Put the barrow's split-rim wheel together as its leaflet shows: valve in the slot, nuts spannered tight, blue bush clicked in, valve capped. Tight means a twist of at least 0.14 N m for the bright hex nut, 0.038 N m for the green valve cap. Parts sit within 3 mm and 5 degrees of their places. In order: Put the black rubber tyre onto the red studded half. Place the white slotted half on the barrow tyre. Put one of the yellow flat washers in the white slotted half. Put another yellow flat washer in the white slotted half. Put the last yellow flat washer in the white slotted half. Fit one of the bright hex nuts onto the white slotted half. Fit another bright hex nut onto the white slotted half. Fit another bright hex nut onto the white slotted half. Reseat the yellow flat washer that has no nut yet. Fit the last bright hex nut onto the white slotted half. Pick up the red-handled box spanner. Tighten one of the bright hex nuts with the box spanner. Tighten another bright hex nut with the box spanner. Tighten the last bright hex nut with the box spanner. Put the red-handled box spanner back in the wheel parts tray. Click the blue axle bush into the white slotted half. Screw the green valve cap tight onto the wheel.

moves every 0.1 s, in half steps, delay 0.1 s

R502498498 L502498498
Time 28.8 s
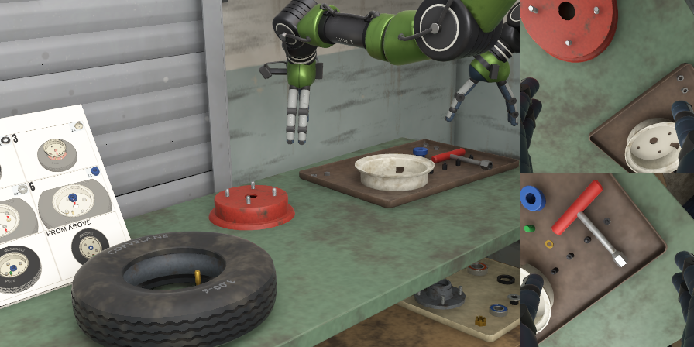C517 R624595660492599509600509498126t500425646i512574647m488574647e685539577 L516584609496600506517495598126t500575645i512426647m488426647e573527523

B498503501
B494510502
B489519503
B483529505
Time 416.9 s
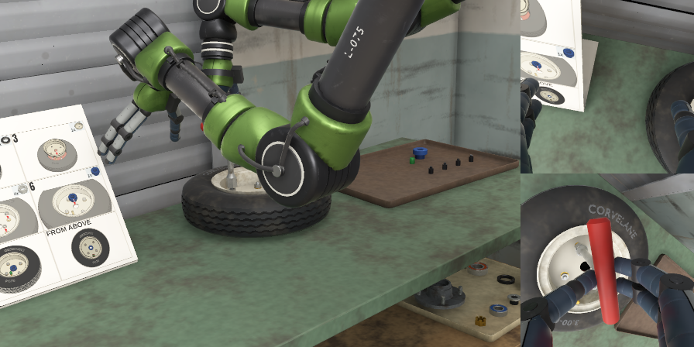C517 R480578596508592539522460589013t500483644i512513646m488513646e555521548 L445575553461585536568500573126t500575646i512426646m488426646e513561465

R504498499
R504500499
R504504499
R504508499
R504508499
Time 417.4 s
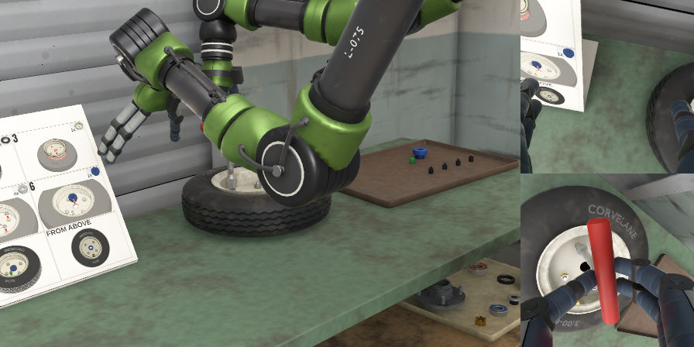C517 R480579596508592539522460589013t500483644i512513646m488513646e555521548 L445575553461585536568500573126t500575646i512426646m488426646e513561465

R504508499
hold
hold
hold
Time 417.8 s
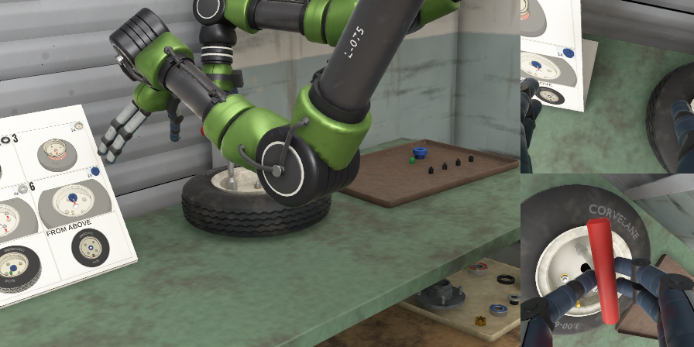C517 R480580597509592539522460589013t500483644i512513646m488513646e555521548 L445575553461585536568500573126t500575646i512426646m488426646e513561465

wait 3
R504498497
hold
hold
R504504499t500511496i500489496m500488496
R504510499t500501500i500499500m500499500
Rt500499500i500501500m500501500
R504500499500500502500t500498500i500503500m500503500
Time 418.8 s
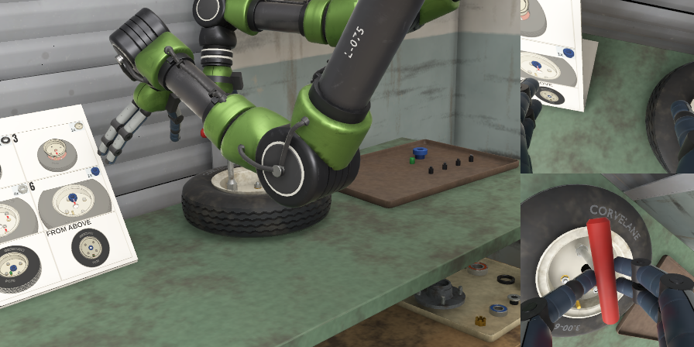C517 R479582597509592539522460589015t500482645i512514647m488514647e555520548 L445575553461585536568500573126t500575646i512426646m488426646e513561465

R509470502498508509500t500497499i500504499m500504499
R520446510493518516500t500492500i500511500m500510500 L503498504
R554440532484542532500t500483501i500518500m500518500 L501498526495506495500
R589452553473564547500t500476501i500524500m500524500 L499498555487512488500
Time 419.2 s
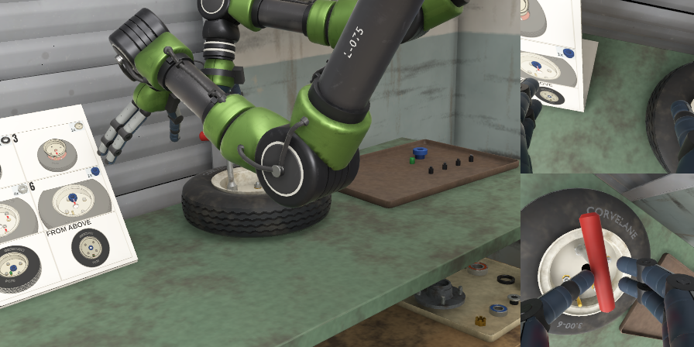C517 R480577597506593537529463588027t500476645i512520647m488520646e556523548 L445575553462585536568500573126t500575646i512426646m488426646e513561465

R612480569466578554500t500472501i500527500m500527500 L498498580482516483500
R617504574462580553500t500479500i500523500m500522500 L502498596477518480500
R591514555469562539500t500488500 L534496605472514473500
R556512531i500507499 L577496613465508469500
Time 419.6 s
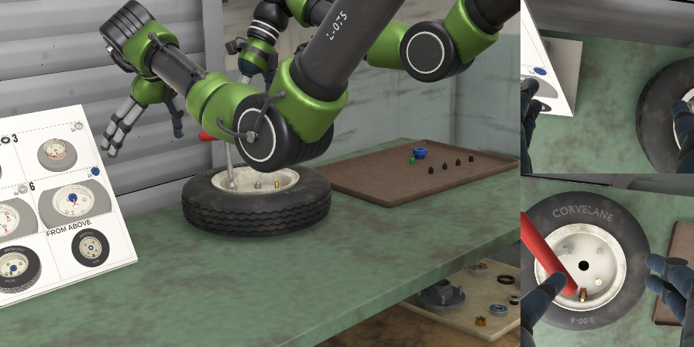C517 R496574608491597521568491573083t500448646i512549647m488548647e573540553 L444576566472591530574500567126t500575646i512426646m488426646e505553475

R522526510492516510500 L582516589470504474500
R508550498 L558544553480502484500
R507554476m500501500 L525550540
R507536447 L504534550
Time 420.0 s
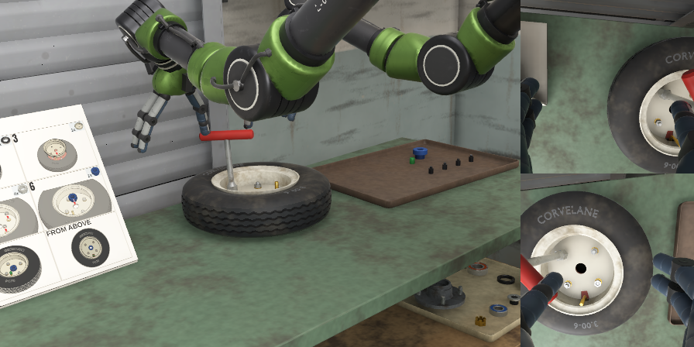C517 R500580610486598516576500565089t500446646i512553646m488552647e581546553 L455580579486598516576500565126t500575646i512426646m488426646e502539490

R503514434 L502512561
R495502438 L508500558
R495486475 L511484522
R493468518 L510468478
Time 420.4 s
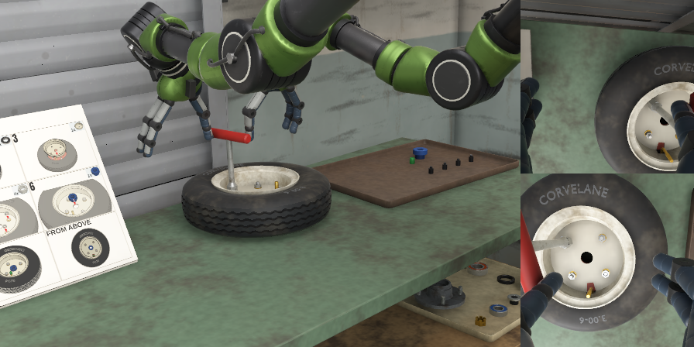C517 R500583601486598516576500565090t500446646i512553646m488553647e584551548 L456583588487598516576500565126t500575646i512426646m488426646e501531497

R471456557 L532456440
R434452575 L567454421
R400464548 L603466446
R380480503 L624484488
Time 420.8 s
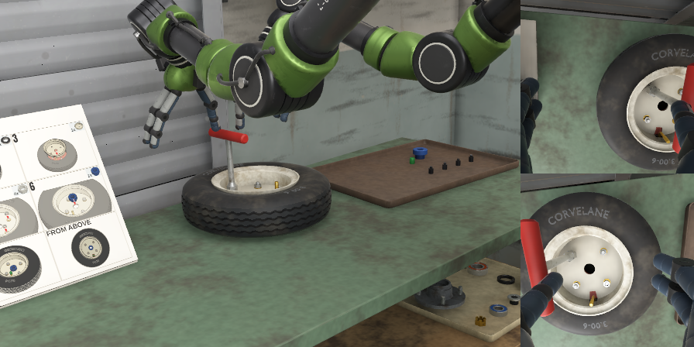C517 R494577609487598516576500565090t500446646i512553646m488553647e579545553 L462577581486598516576500565126t500575646i512426646m488426646e504539492

R403514477 L603516515
R443546479 L564548515
R499552513 L507552482
R542538546 L462536447
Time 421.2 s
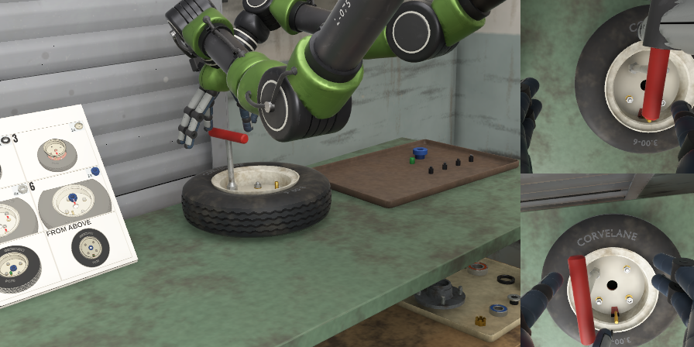C517 R480579608487598516576500565090t500446646i512553646m488553647e568532556 L476580581486598516576500565126t500575646i512426646m488426646e513547489

R576516552 L425514442
R598504531 L406502462
R600500487 L405500505
R592500450 L413498545
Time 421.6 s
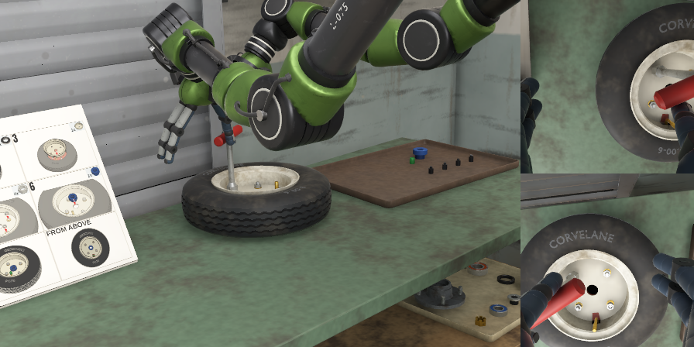C517 R491583615486598516576500565090t500446646i512553646m488553647e573536558 L465583574487598516576500565126t500575646i512426646m488426646e510549485

R561500420 L445496577
R529498404t500500499 L476494591
R507484437 L498482558
R498468492 L507466503
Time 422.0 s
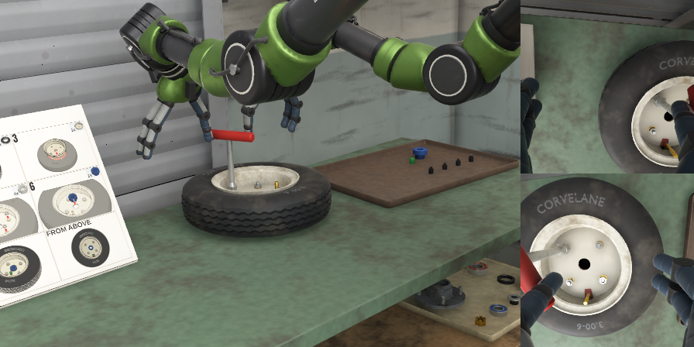C517 R500583604486598517576500565090t500446646i512553646m488553647e583549550 L456583586487598515576500565126t500575646i512426646m488426646e501535494

R471456545 L534456450
R435452571 L570454424
R399464546 L606466449
R382480502 L625484490
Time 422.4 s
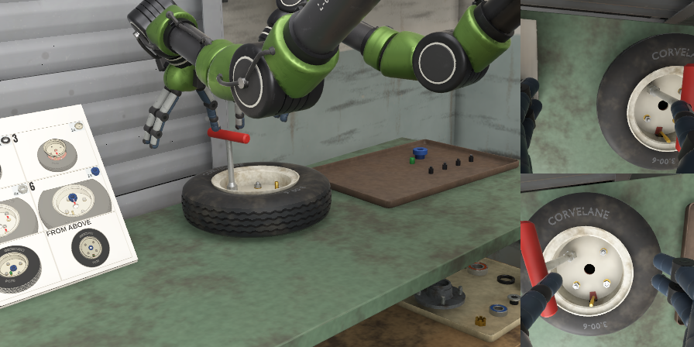C517 R494577609487598516576500565090t500446645i512553646m488553647e579544553 L462577580486598516576500565126t500575646i512426646m488426646e504539492

R403514475 L603518515
R442546477 L562548516
R499552513 L507552482
R542536546 L463536449
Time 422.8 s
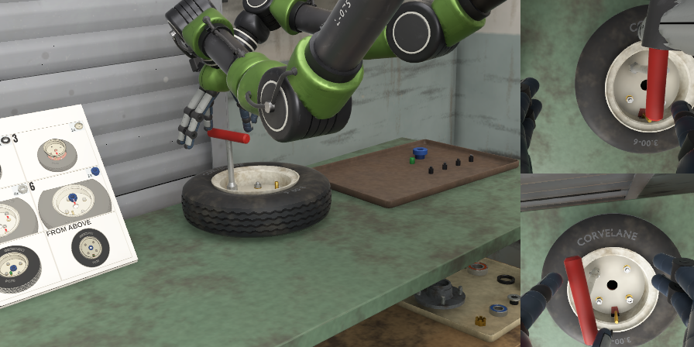C517 R480579608487598516576500565090t500446645i512553646m488553647e568532556 L476580581486598516576500565126t500575646i512426646m488426646e513547489

R577516554 L427514444
R598504531t500500501 L407502464
R600500489t500501501 L405500505
R592500450 L413498543
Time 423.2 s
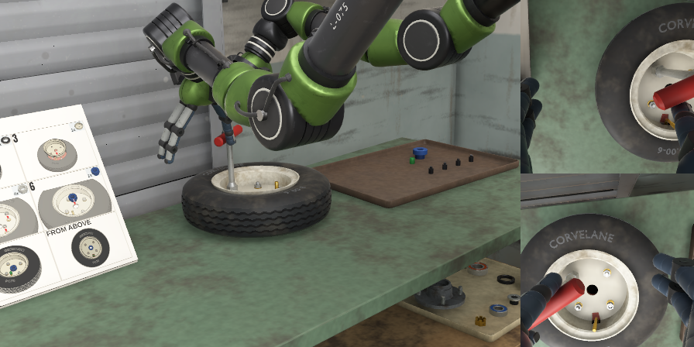C517 R491583615486598516576500565091t500445645i512553646m488553647e573536558 L465583575487598516576500565126t500575646i512426646m488426646e510549485

R561500420 L444496575
R529498404 L476494591
R507486437 L498482558
R498470490 L507466503
